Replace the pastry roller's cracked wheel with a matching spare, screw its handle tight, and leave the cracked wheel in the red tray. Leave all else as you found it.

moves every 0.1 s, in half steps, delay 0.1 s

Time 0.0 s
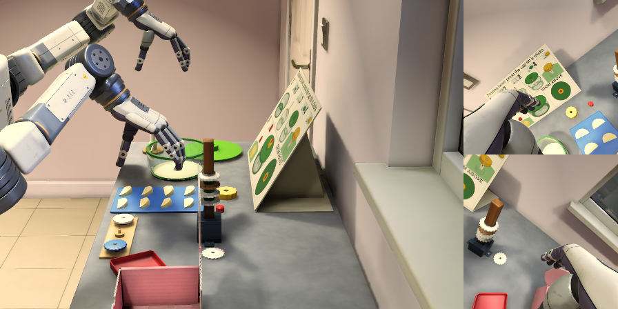C519 R459612581500600500600500503096t515488623i521606624m504606625r487607622l472604602e404593508 L455587687500600500400500497096t515512623i521394624m504394625r487393622l472396602e399572756

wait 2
Li501500500r500511501l500502501
Li502500500m501500500r500542494l502524507
Lm502500500r502564467l506554496
Li502500500r503553448l507562468
Lr502525453l504539454
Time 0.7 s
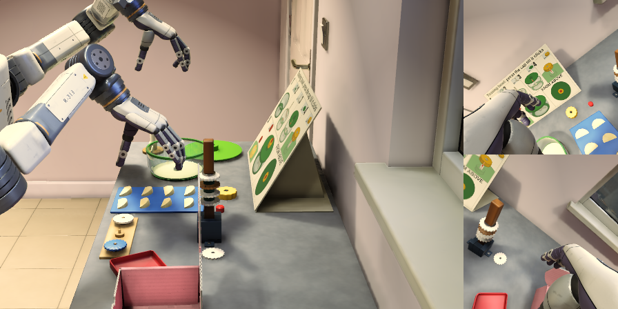C519 R459612581500600500600500503096t515488623i521606624m504606625r487607622l472604602e404593508 L455587687500600500400500497096t515512623i523395624m505394625r488448604l476435606e399572756

Lr501504475l502513464
hold
Lr500499497
Lr500500498l501500498
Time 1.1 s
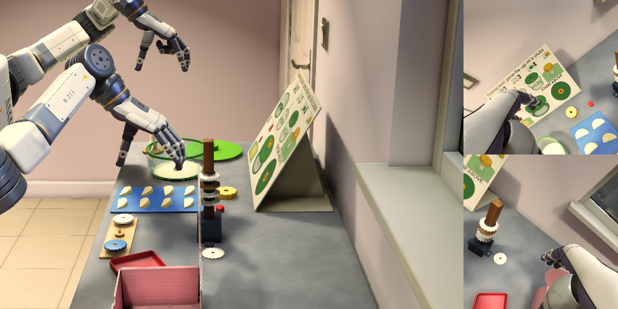C519 R459612581500600500600500503096t515488623i521606624m504606625r487607622l472604602e404593508 L455587687500600500400500497096t515512623i524395624m506394625r490460567l479461563e399572756

Ri501500500r500489501l500498501
Ri502500500m501500500r500458494l502476507 Ll500500498
Rm502500500r502436467l506446496 Ll500500498
Rm502500500r503448447l507438468
Ri501500500r502476454l504461454
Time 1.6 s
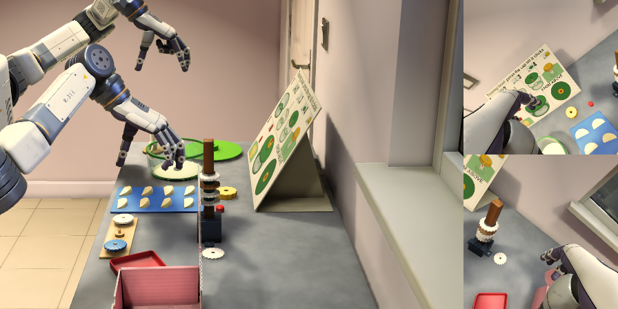C519 R459612581500600500600500503096t515488623i523605624m505606625r488552605l476565606e404593508 L455587687500600500400500497096t515512623i524395624m506394625r490460566l479461561e399572756

Rr501496475l502487462
Rl500501484
Rr500500498l501500495
R500494500r500500498 L500494500
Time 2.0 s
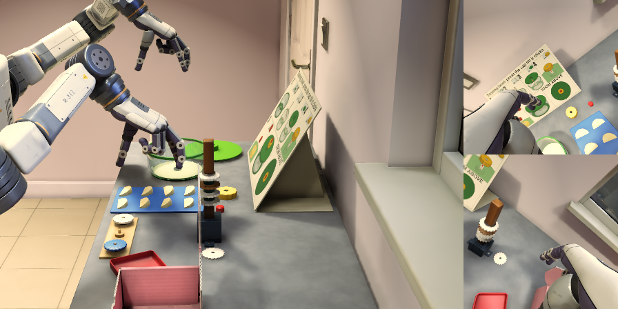C519 R459612581500600500600500503096t515488623i524605624m506606625r490540568l478539562e404593508 L455587687500600500400500497096t515512623i524395624m506394625r490460566l479461560e399572756

R500480500l500500498e500482500 L500480500e500482500
R500462500e500464500 L500462500e500464500
R500448500l500500499e500450500 L500448500e500450500
R498444500e502448502 L498444500e502448498
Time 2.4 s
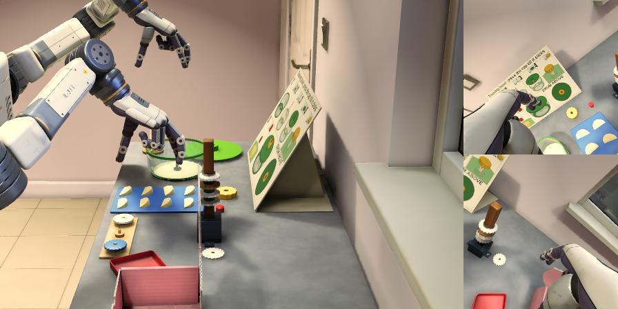C519 R459607581500600500600500503096t515488623i524605624m506606625r490540566l478539560e404587508 L455582687500600500400500497096t515512623i524395624m506394625r490460566l479461560e399567756

R500446500e502448502 L500444500e502448498
R500456500e500452500 L500456500e500452500
R500474500e498464498 L502474500e498464504
R500490500
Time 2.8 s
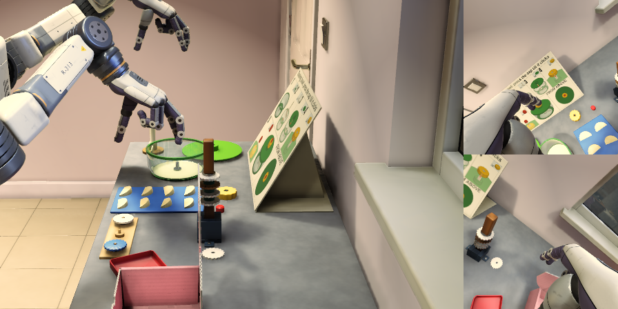C519 R459597581500600500600500503096t515488623i524605624m506606625r490540566l478539560e404578508 L455573687500600500400500497096t515512623i524395624m506394625r490460566l479461560e399558756

L500500500
hold
hold
hold
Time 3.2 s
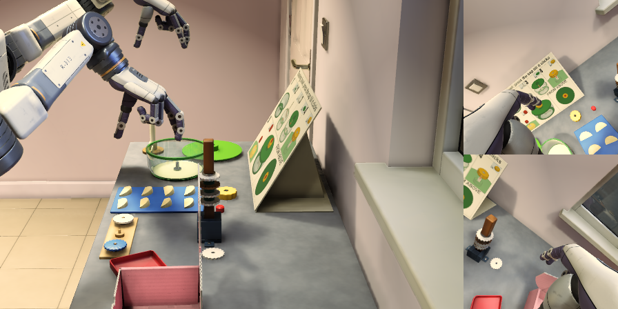C519 R459597581500600500600500503096t515488623i524605624m506606625r490540566l478539560e404578508 L455572687500600500400500497096t515512623i524395624m506394625r490460566l479461560e399557756

B500499500
B500490500
B500476500
B500460500
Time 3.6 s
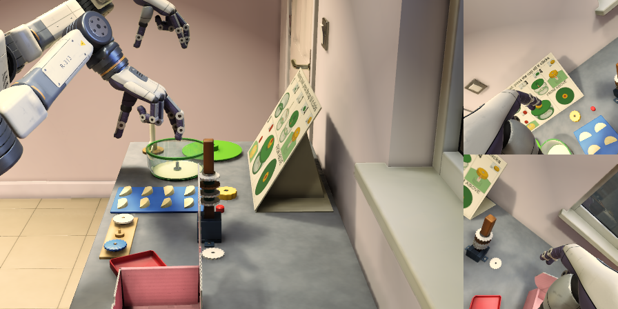C519 R459596579500600499600500503096t515488623i524605624m506606625r490540566l478539560e404578504 L455573685500600499400500497096t515512623i524395624m506394625r490460566l479461560e399557752

B500448500
B500441500
B500440500
B500445500
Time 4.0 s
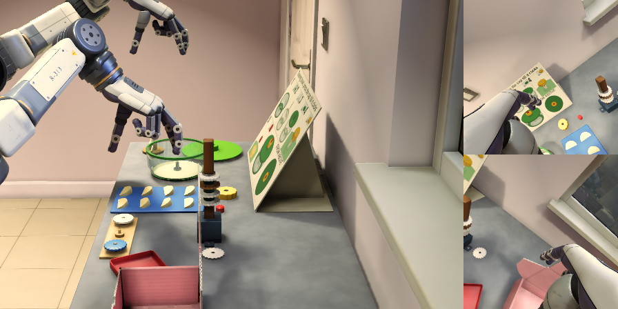C519 R460597554500600500600500503096t515488623i524605624m506606625r490540566l478539560e405578481 L456572659500600500400500497096t515512623i524395624m506394625r490460566l479461560e400557730

B500457500
B500472500
B500487500
hold
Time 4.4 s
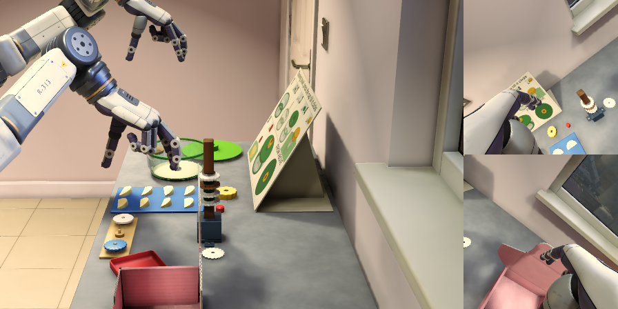C519 R460597540500600501600500503096t515488623i524605624m506606625r490540566l478539560e405578467 L456572645500600500400500497096t515512623i524395624m506394625r490460566l479461560e400557716

hold
hold
hold
hold
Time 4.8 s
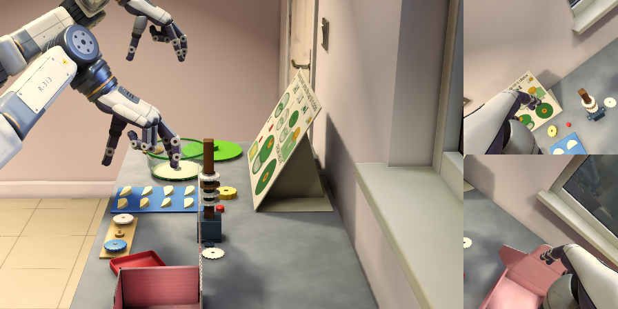C519 R460597542500600500600500503096t515488623i524605624m506606625r490540566l478539560e405578468 L456572648500600500400500497096t515512623i524395624m506394625r490460566l479461560e400557717

hold
hold
hold
hold
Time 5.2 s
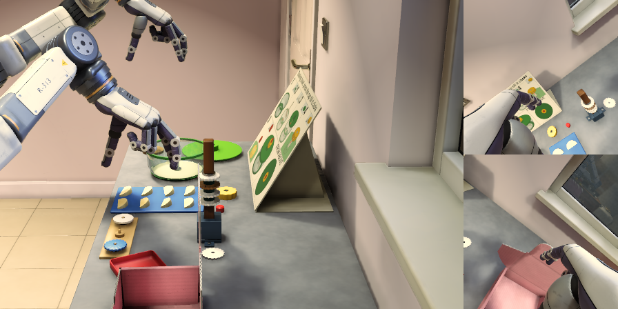C519 R460597541500600500600500503096t515488623i524605624m506606625r490540566l478539560e405578468 L456572647500600500400500497096t515512623i524395624m506394625r490460566l479461560e400557717

hold
R493508515500488500500t500505501i500493501m500494500 L506504495500516500500t500495501i500507501m500506500
R485518534500476500500t500512501i500485501m500488500 L509510491500532500500t500488501i500515501m500512500
R475530559500466500500t500512501i500486501m500488500 L517518488500542500500t500488501i500514501m500512500
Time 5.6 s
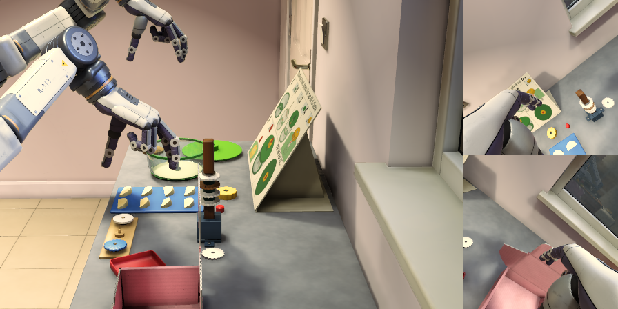C519 R459598544500600500600500509091t515493624i524598626m506601625r490540566l478539560e406578468 L457573646500600500400500506091t515507624i524402626m506399625r490460566l479461560e400559717

R470536571500466500500t500513500i500489500m500488500 L521522486500544500500t500487500i500511500m500512500
R467540579500466500500t500512500i500496500m500488500 L526528481500542500500t500488500i500511500m500512500
R467542579500466500500t500506500i500496500m500495500 L528532475500544500500t500487500i500511500m500512500
R472534567500468500500t500505500i500496500m500495500 L533536471500542500500t500487500i500511500m500512500
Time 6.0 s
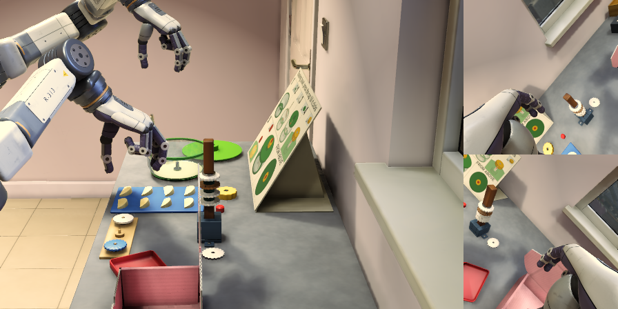C519 R453605558500600499595500532064t515508624i524588626m506587625r490540566l478539560e411582472 L461578643500600501406499534060t515491624i524417626m506415625r490460566l479461560e402564718

R481526550502470500500t500505500i500498500m500499500 L535536471498542500500t500489500i500505500m500511500
R488514527502480500500t501516499i500494500m500493499r500501498l501500498 L537538468498544500500t500497500i500505500m500505500
Rt500505500i500498500m500497500r500501500l501500500 L537540468500544498500t500498500m500504500e525524486
R498500500500498500500t500497500i500499500m500499500 L537540468500542498500t500499500l500500499e526518481
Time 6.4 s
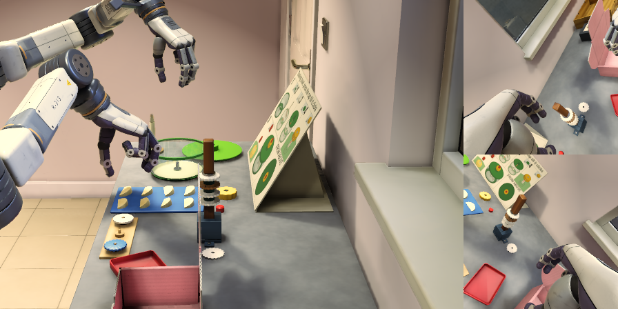C519 R450609565500600500590500545049t516518624i524582626m506582625r490540565l479539559e414584474 L468585637500600500420500560044t515483624i524425626m506424625r490460566l479461560e407569715

R500500500r500500501l500500501 L537540470500542500500t501489499i499506499m500506499r500499498l500500498
L537540470500542500500t500496499i500503499m500502499r500499500l500500499
L537540468500544500500t499500500i500499500m500499500
L537540468500544500500t499504501r500500501
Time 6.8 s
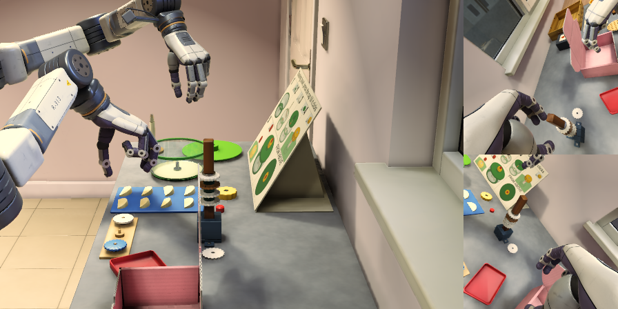C519 R450609565500600500589500545058t515510624i524583626m506583625r490540566l479539560e414584475 L475593631500600500439499580035t515478624i524428625m506427625r490459565l478461559e413573710

L537540468498544500500
L535538471500542498500
L532534475500542498500
L528528477500544498500
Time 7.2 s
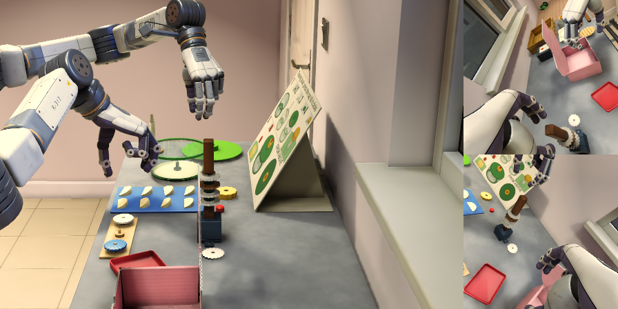C519 R450609565500600500589500545058t515510624i524583626m506583625r490540566l479539560e414584474 L482600625500600500464500593040t515480625i524425625m506426625r490460566l478461559e420578702

L522524482500544500500
L519520484500542500500
L515514489500540500500
L509510493500528500500e514500475
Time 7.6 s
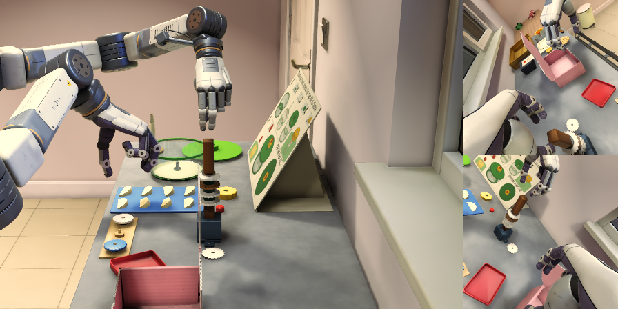C519 R450609565500600500589500545058t515510624i524583626m506583625r490540566l479539560e414584475 L486604622500600500492500600040t515480625i524425625m506426625r490460566l478461559e426581694

Re498496496
L500500500
hold
hold
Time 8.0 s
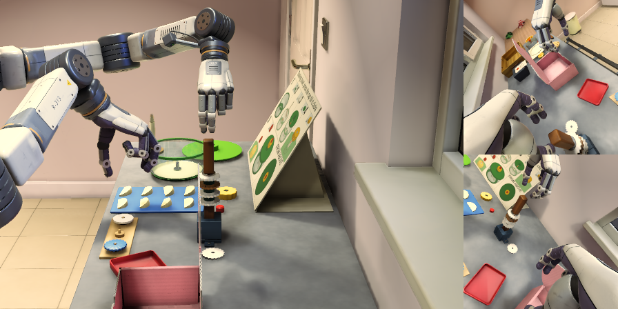C519 R450609565500600500589500545058t515510624i524583626m506583625r490540566l479539560e414583474 L486604622500600500498500600040t515480625i524425625m506426625r490460566l478461559e427580692

L500518502t500495499i500502500m500501500
L500534502t501489498i500505499m500504499r500500499l501499499
L500552504t500495499i500502500m500501500r500501500l501500500
L500554502t501491498i500504499m500504499r500500498l500500499
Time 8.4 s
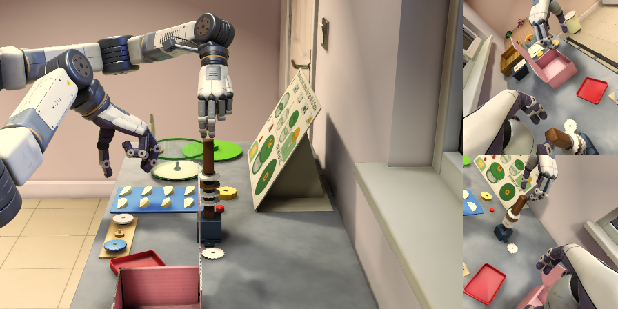C519 R450609565500600500589500545058t515510624i524583626m506583625r490540566l479539560e414583474 L486610622500600500497500600029t515473623i524429625m506428625r490460565l479461559e427583693

L500554502t500505501i500500501m500501501r500500501l500500501
L500546500
L500530500
hold
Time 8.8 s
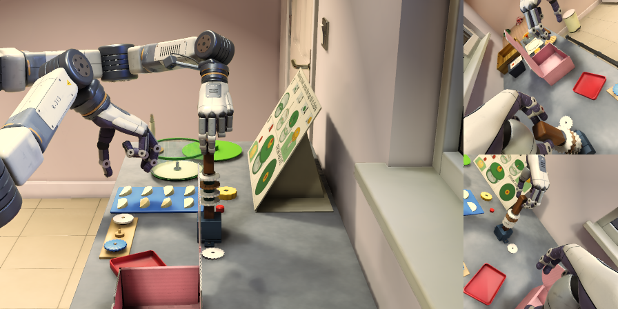C519 R450609565500600500589500545058t515510624i524583626m506583625r490540566l479539560e414583474 L486619622500600500497500600033t515477624i524429626m506429626r490460566l479461559e426587694

hold
Lt500495500i500507500m500506500
hold
Lt500495500i500507499m500506499
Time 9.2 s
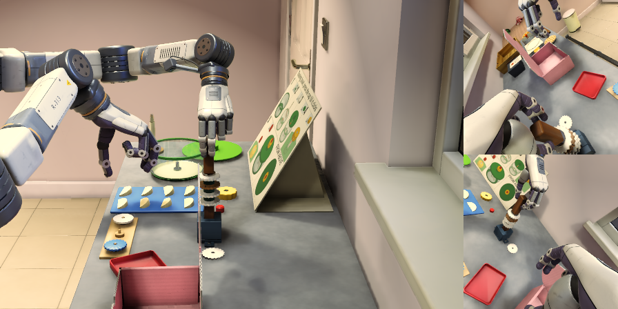C519 R450609565500600500589500545058t515510624i524583626m506583625r490540566l479539560e414583474 L486619622500600500497500600026t515474624i524434626m506433626r490460566l479461560e426588694

Lt500496500i500508499m500506499
Lt500496500m500505500
Lt500501500i500501500
Lt500492498i499503499m500501499
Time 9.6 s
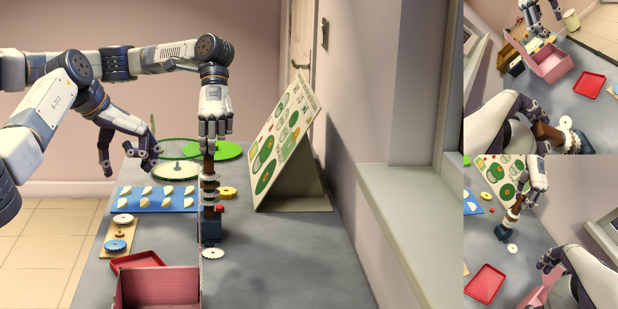C519 R450609565500600500589500545058t515510624i524583626m506583625r490540566l479539560e414583474 L486619622500600500497500600021t515474625i524438626m506438626r490460566l479461560e426587694

Lt502479493i498509497m500507496r500500497l500500498
Lt503467487i497516494m500513493
Lt504466486i497518493m499515493r500500497l501500497
Lt504466486i497519493m499516493r500500497l501499497
Lr500500497
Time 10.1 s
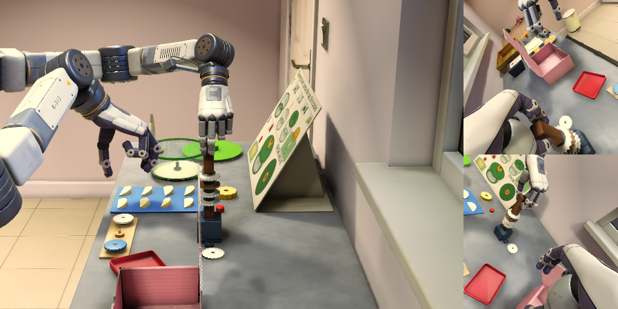C519 R450609565500600500589500545058t515510624i524583626m506583625r490540566l479539560e414583474 L486619622500600500497500600017t515470624i523438626m506438625r490460563l479461557e426588694

Lr500500497l501500498
Lr500500497l500500498
hold
Lr500499497l500500498
L500500500500492500500
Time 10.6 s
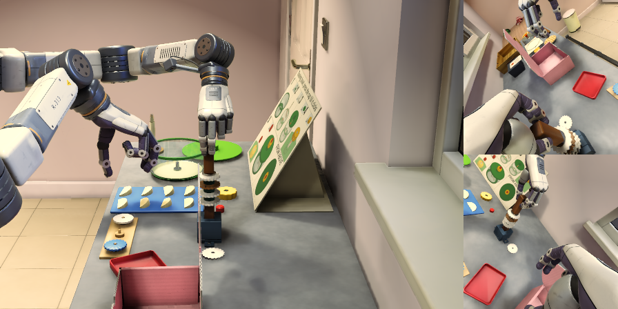C519 R450609565500600500589500545058t515510624i524583626m506583625r490540566l479539560e414583474 L486619622500600500497500600017t515470624i523438626m506438625r490460559l479460554e426588694

L500500500500482500500l500499498
L500500500500470500500
L500500500500460498500r499499499
L500500500500448498500e477486534
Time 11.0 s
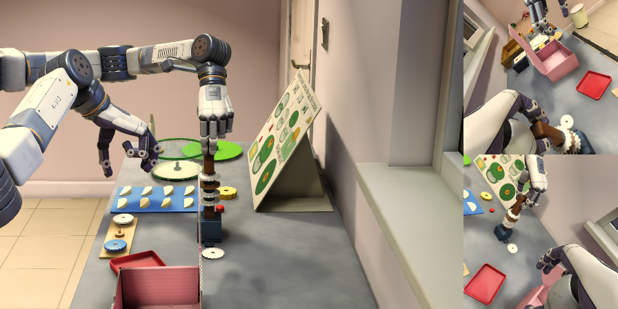C519 R450609565500600500589500545058t515510624i524583626m506583625r490540566l479539560e413583474 L486619622500600500484500599017t514470624i523439626m506438625r490459557l478459552e424587697

L500500502500438500500
L502500502500424500500t508466485i498516493m499518491r500499499l500499499
L502500502500410500500
L500500502500398500500e491484513
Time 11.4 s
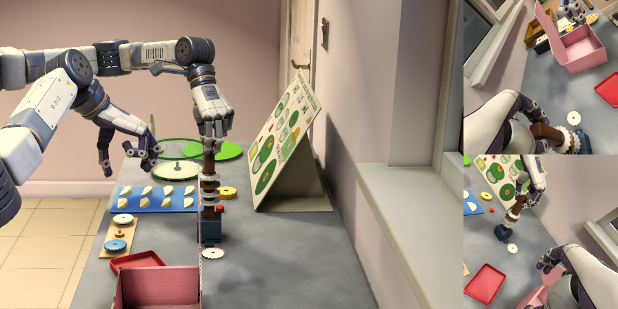C519 R450609565500600500589500545058t515510624i524583626m506583625r490540566l479539560e413583474 L486619622500600500445500583017t512470624i524440625m506437625r490458556l478458551e420584703

L500500500500390500500
L500500498500386500500e522496474
L502500498500386500500t508466485i497517493m499517492r500499500
L500500498500384500500
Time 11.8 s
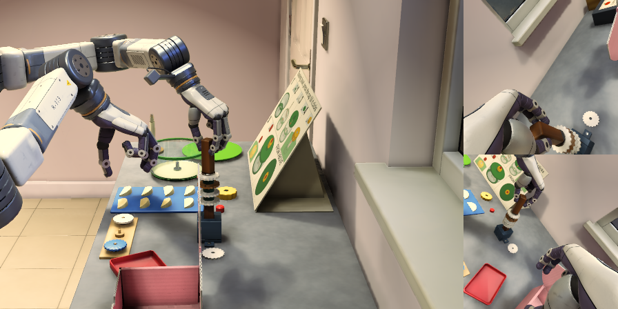C519 R450609565500600500589500545058t515510624i524583626m506583625r490540566l479539560e414583474 L486619623500600500404500527017t514470624i524439625m506438625r490457556l478458551e422582700

L500500498500384500500e547472423
L500500498500384500500
L500500498500384500500e544462408
L500502498502386502500e537444402
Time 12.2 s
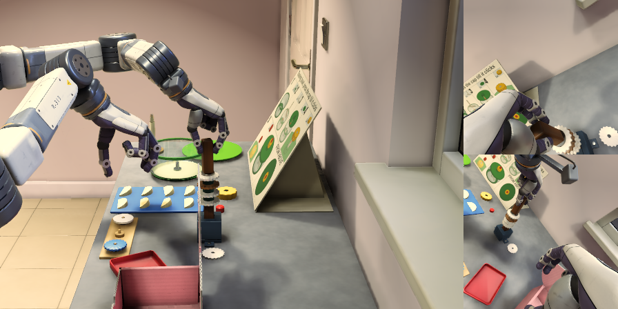C519 R450609565500600500589500545058t515510624i524583626m506583625r490540566l479539560e414583474 L486619622501600499411500455017t516470624i524438625m505439625r490457556l478458551e431578685

L500500498502384502500e527418399
L498500500502384502500e518414394
L498502500500384502500t504466486i497519493e510422393
L500502500500386502500e504436393
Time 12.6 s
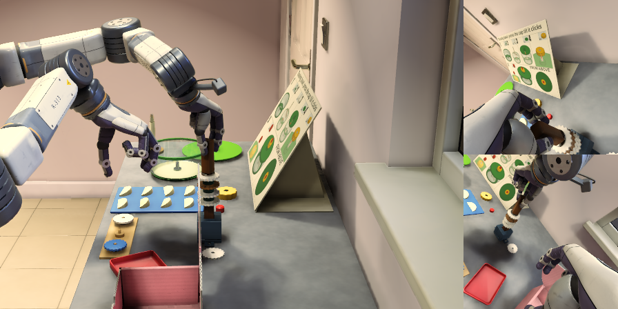C519 R450609565500600500589500545058t515510624i524583626m506583625r490540566l479539560e414583474 L486619622500600500466500406017t516470624i524438625m505439625r490457556l478458551e434563666

L500500500500384500500e501456398
L502500500500394500500e502486415
L502500498500414500500e502506440
L500500500500440500500t502479493i498511496m500509496e502508462
